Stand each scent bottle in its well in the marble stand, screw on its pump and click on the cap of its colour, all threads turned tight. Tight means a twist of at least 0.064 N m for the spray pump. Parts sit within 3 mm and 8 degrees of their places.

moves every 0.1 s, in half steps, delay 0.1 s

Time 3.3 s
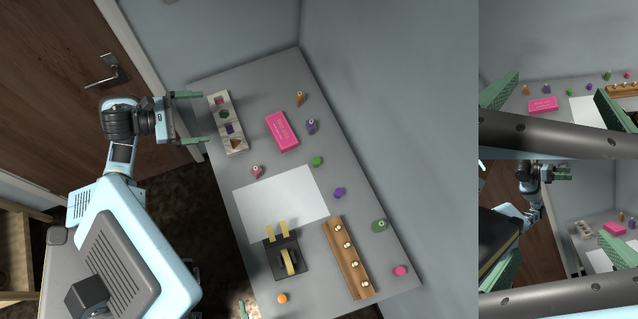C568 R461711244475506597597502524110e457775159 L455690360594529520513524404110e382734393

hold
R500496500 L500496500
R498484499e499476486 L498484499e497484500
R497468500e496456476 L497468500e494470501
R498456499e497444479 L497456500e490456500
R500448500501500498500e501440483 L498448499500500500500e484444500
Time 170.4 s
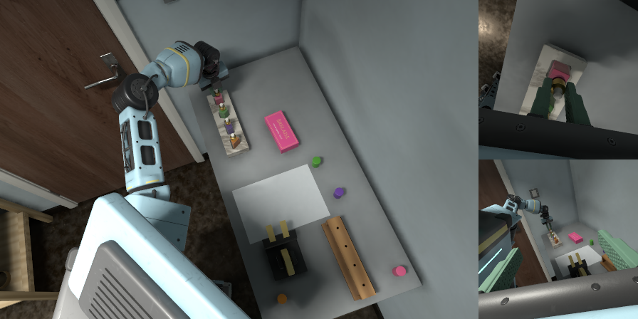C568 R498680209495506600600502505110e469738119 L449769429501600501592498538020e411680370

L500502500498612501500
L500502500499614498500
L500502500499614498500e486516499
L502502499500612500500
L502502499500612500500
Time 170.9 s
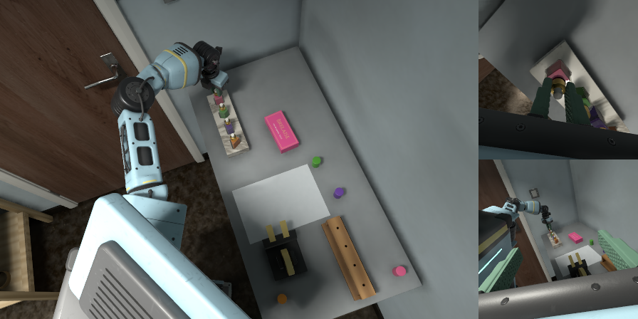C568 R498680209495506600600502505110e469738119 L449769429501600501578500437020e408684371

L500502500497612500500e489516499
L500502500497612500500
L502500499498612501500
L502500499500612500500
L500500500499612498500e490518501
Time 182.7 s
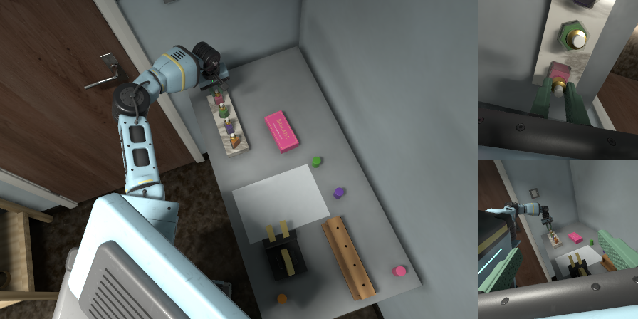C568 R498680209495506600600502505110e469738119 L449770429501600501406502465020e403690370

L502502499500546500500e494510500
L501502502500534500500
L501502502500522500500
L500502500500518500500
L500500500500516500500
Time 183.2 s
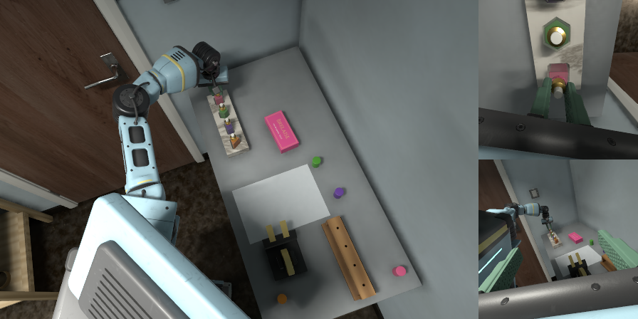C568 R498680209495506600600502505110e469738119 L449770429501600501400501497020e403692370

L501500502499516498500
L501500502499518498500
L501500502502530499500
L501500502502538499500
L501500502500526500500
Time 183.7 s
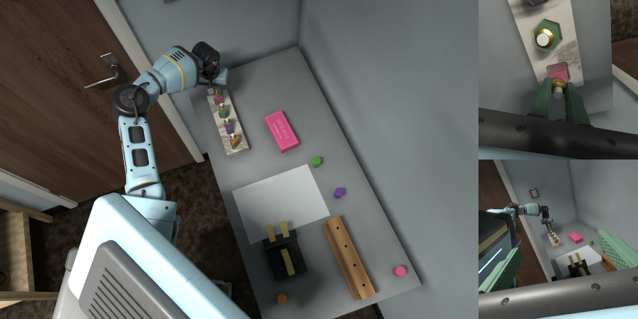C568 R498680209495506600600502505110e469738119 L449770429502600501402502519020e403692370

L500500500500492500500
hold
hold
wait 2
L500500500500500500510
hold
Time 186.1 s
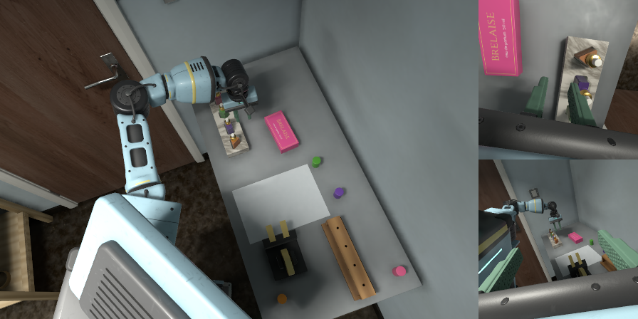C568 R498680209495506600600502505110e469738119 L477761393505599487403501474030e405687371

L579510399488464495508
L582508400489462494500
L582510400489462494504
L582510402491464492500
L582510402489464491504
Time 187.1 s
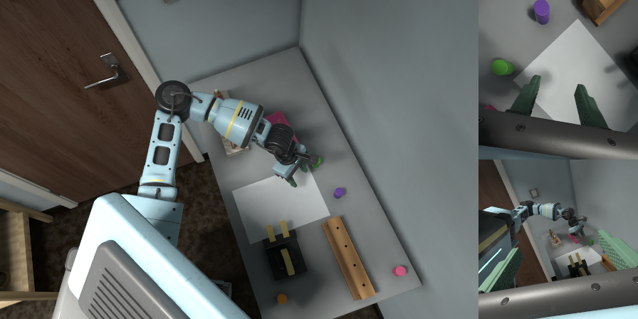C568 R498680209495506600600502505110e469738119 L520766340530593478440501420051e434696373

L583508404494462487503
L582508405497462487500
L582508405497462487500e604536458
L582506405495462485500
L583506407497464484500
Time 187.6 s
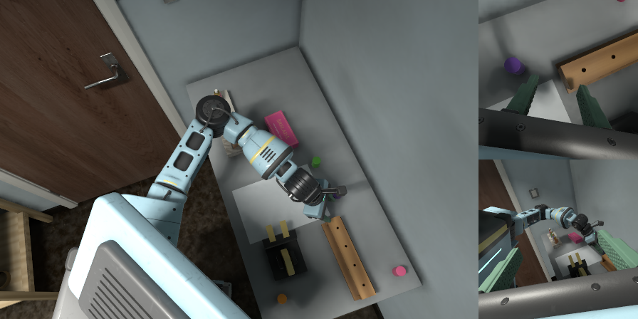C568 R498680209495506600600502505110e469738119 L545769310548587488474500403057e460707366

L582510408498464486500
L579512411501464486500
L576514413501464486500
L571514417501466486500
L565516425501470489500e564526394
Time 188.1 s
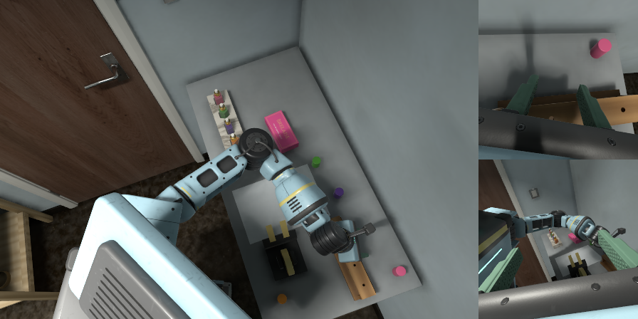C568 R498680209495506600600502505110e469738119 L567771284560580505508500400057e487719343

L559516433502472490500e554518398
L551514445502476490500
L539514456502480493500
L528508471502486496500
L517506483500492497500
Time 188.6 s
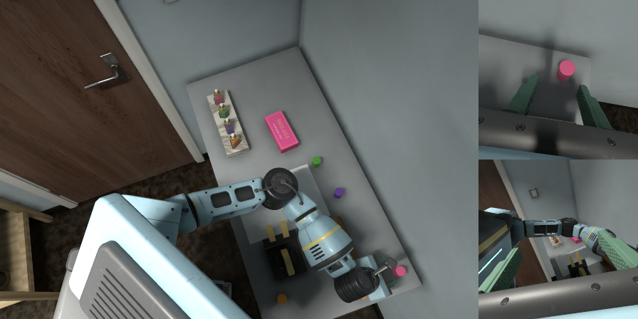C568 R498680209495506600600502505110e469738119 L582775267563574521532500405057e500725316

L508504493
hold
hold
L505508506500500500497
L514516509500500500492
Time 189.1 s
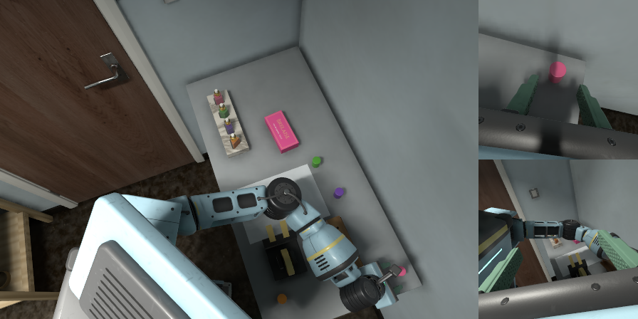C568 R498680209495506600600502505110e469738119 L584776264564574523535499406057e502725312

L523528512
L533536514502500499497
L536538514
L532534512500500500500
L521522509
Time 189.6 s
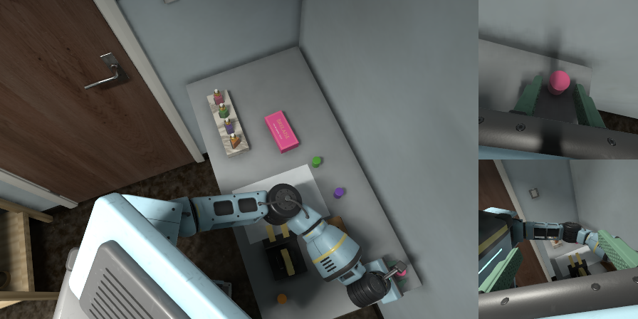C568 R498680209495506600600502505110e469738119 L591784267564573524535500406046e502728307

L512512505500500500467
hold
hold
hold
hold
hold
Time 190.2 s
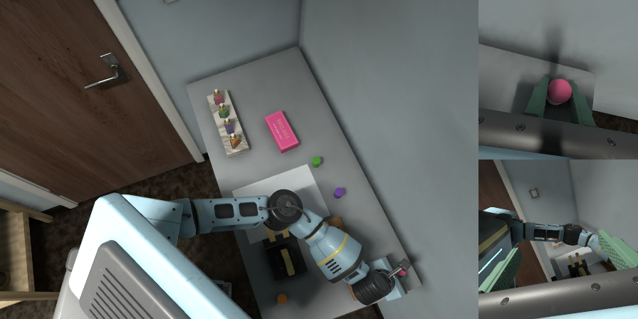C568 R498680209495506600600502505110e469738119 L594787269564573524535500406028e502729304

L498488501
L493472501
L477452504
L457438505
L433428511
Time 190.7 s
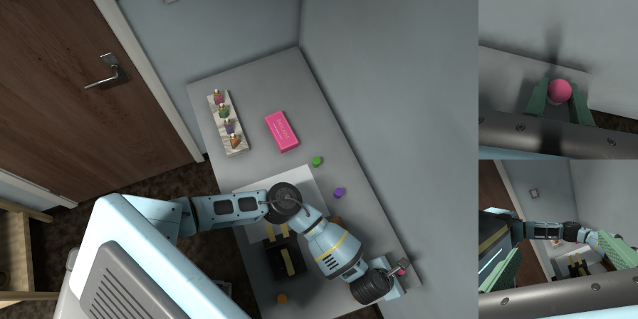C568 R498680209495506600600502505110e469738119 L592781269564573524535500406028e502727309

L413424512498498501500e485468574
L402424516
L400428516
L405436513
L418448513
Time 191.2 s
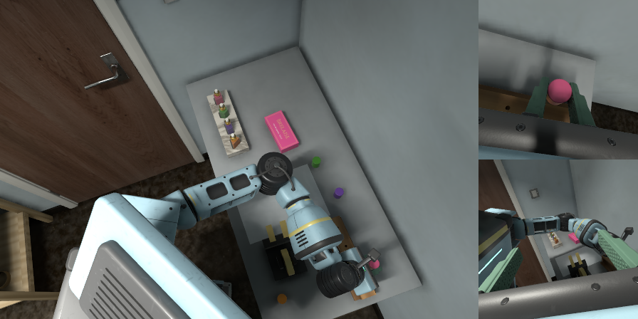C568 R498680209495506600600502505110e469738119 L566759273564573523535499406028e497720328

L441464511
L464480507
L483492502
hold
hold
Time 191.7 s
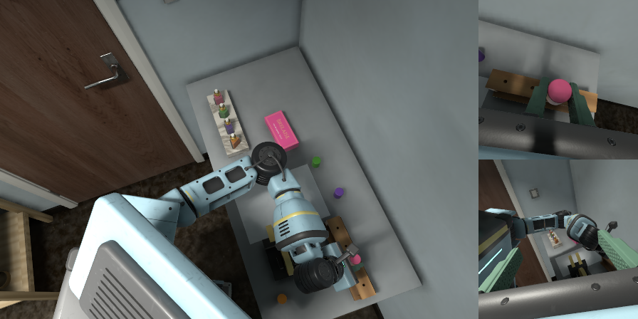C568 R498680209495506600600502505110e469738119 L554752274563574524536500407028e494717334

B500500501
B500500508
B500499522
B499499537
B499499550
B499499560
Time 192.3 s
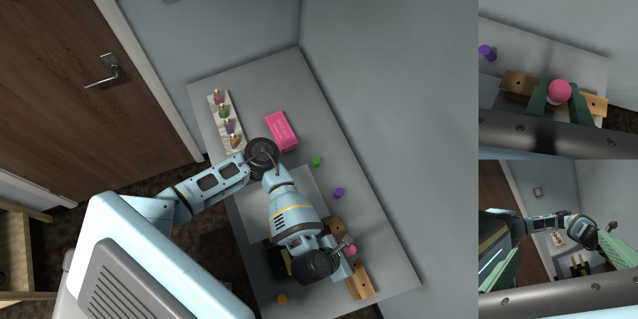C568 R499680214489506599599502511110e475738123 L551752283562574528541500409028e487717339

B499498567
B499498569
B499498568
B499499563
B500499554
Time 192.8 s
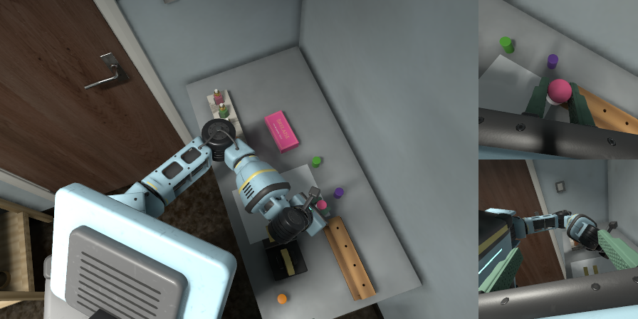C568 R499680237465506593594502535110e499738142 L533752317553574542563500422028e457717355

B500499542
B500499528
B500500513
L500498500
hold
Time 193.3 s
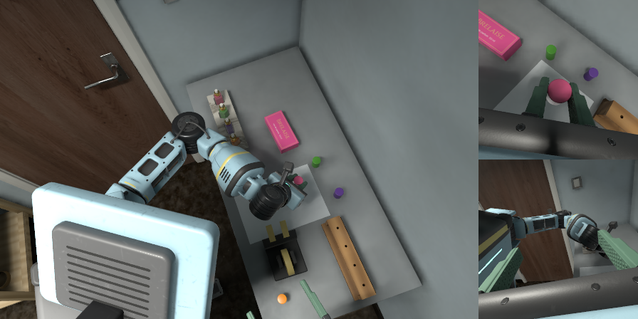C568 R496680250452506587588502548110e510738156 L519752334546574549573500432028e438717361

hold
hold
hold
L492498510
L482496526
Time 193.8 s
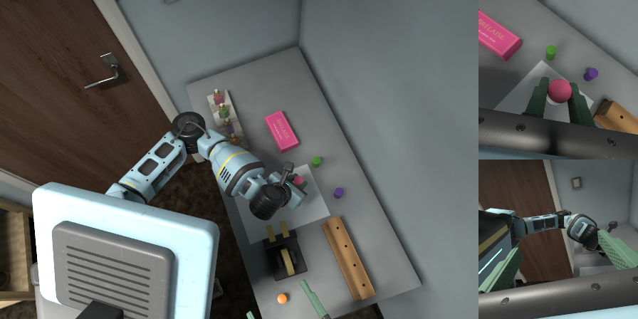C568 R496680250452506588588502548110e510738156 L519752334546574549573500431028e438717361

L469492546
L457488563500498500500
L444488583
L435488596501498502500
L430490604
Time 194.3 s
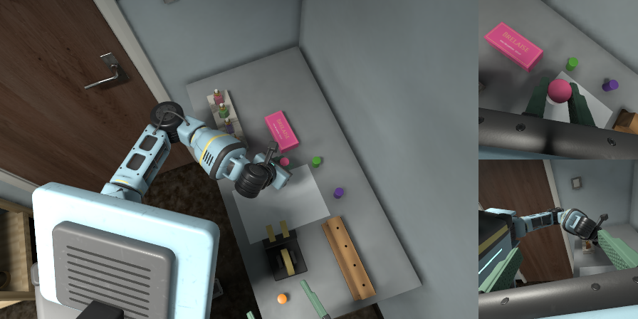C568 R497680250452506588588502548110e510738156 L507749351546574550574500432028e423714369

L430494604500498500500e384464525
L428498604
L428500604501498502500
L430506604
L430508604500498500500
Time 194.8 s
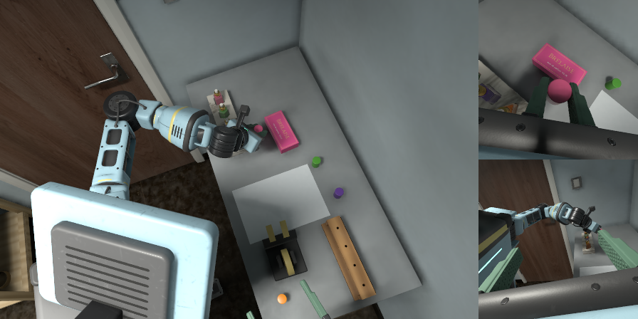C568 R496680250452506588588502548110e510738156 L488748380545574551575501433028e392705374

L430512604500498500500
L430516602
L430520602500498500500
L432522601
L435524596498498501500e466488488
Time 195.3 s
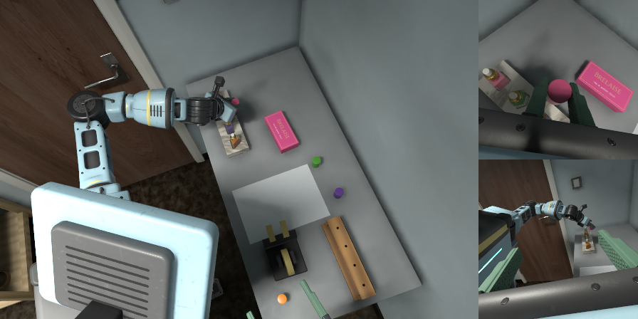C568 R496680250452506588588502548110e510738156 L468752409544573552576500435028e370697371

L440526586e475494490
L451522573500498500500e484498494
L461518556
L475512538
L485508521
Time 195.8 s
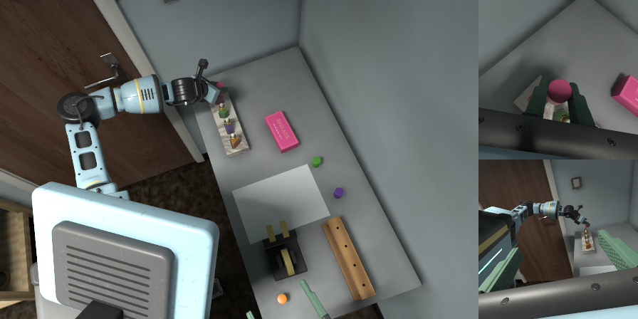C568 R496680250452506588588502548110e510738156 L456757428544574552576500436028e364695369

L492504510
hold
hold
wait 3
L503500497
hold
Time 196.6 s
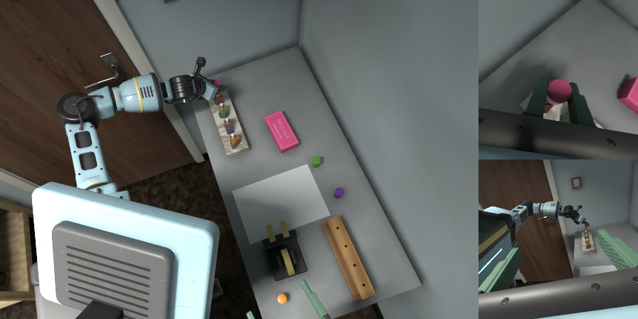C568 R496680250452506588588502548110e510738156 L453759431543574552577500436028e364695369

hold
hold
L494502502
L489504505502500499500
L485506506
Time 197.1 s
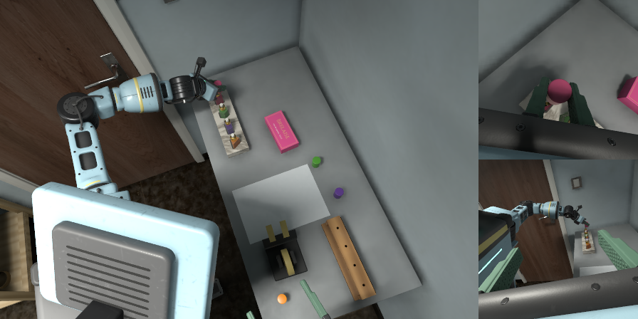C568 R496680250452506588588502548110e510738156 L453759431544573552577500436028e364695368

L486508504502500499500
L492514502
L496522501
L500522500
L500518500
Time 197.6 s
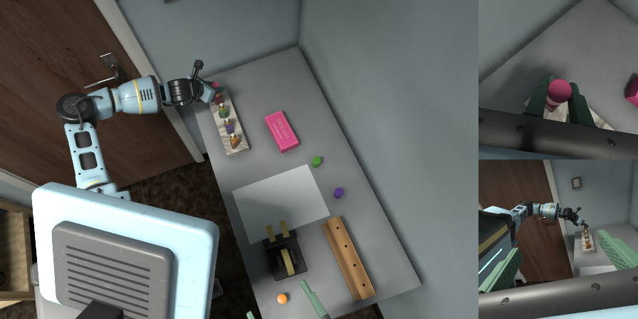C568 R496680250452506588588502548110e510738156 L451763432544573553577501436028e363694368

L500516500
L500518500500500500500
L500520500
hold
hold
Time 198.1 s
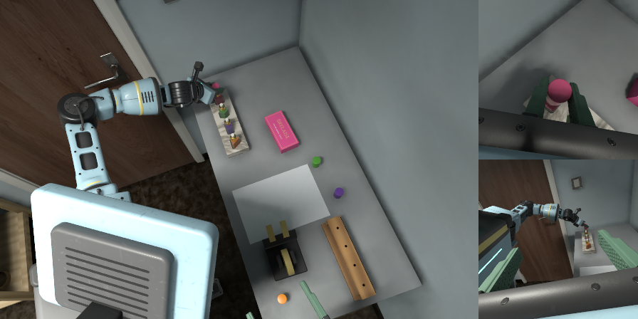C568 R496680250452506588588502548110e510738156 L451764432544572554577501436028e364695368

L498506499
L498496499
L499494498
hold
L499502498
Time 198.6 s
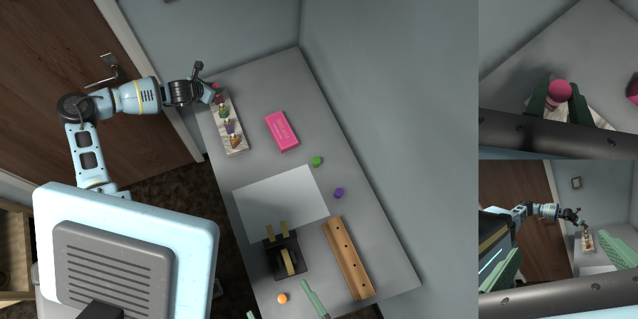C568 R496680250452506588588502548110e510738156 L450763432544573553577501436028e363694368

L500510500
L500516500
L499518498
L498520499
hold
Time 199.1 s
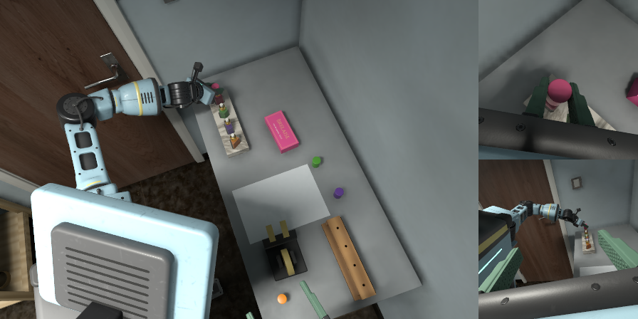C568 R496680250452506588588502548110e510738156 L450764431545571554577501436028e363694368

hold
L500508500
L500496500
L501494502
L503496503
